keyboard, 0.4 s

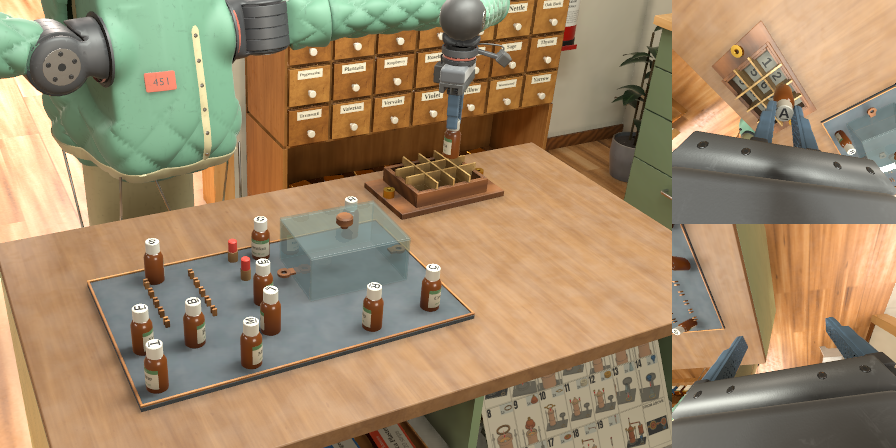R -577 577 1054, 0 100 0, -83 0 -56, 110. L 260 678 1615, 2 100 -3, -34 -2 -94, 22. Base. Camera 861, 2 50 87, 100 -4 0

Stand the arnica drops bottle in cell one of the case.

L> d39 f20 w23 q2 x22
